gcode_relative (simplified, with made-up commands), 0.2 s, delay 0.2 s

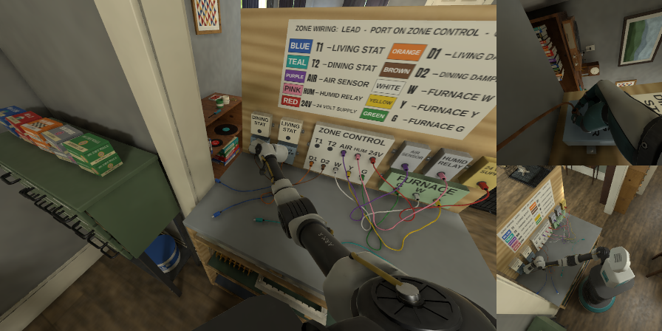R 744 -401 926, 59 -39 -71, 74 62 27, 1, tips 15 34 124, 17 56 125, 7 44 64, -10 41 57, -22 41 52. Base. Head -25 39. Camera 84 -41 1473, 69 -32 -65, -42 -91 1

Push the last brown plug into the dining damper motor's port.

G91 G1 X2.8 Y-3.6 Z0.5 A-0.1 B-0.3 C0.7 S0.0
M100 (base) -0.3 0.2 0.0
